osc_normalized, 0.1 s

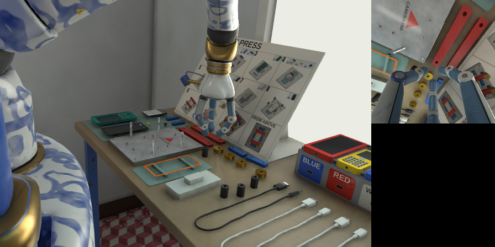R 279 -467 51, -1 1 -100, 20 -98 -1, 24, tips 0 -20 147, 17 10 147, -17 10 146. Base. Camera -441 -117 359, 88 -33 -35, -33 -94 6

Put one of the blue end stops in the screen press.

[-0.015, -0.029, -0.004, -0.003, 0.004, -0.267, 0.67, 0.000, 0.000, 0.000, 0.000, 0.000, 0.000, 0.000, 0.000, 0.000, 0.000, 0.000, 0.000]
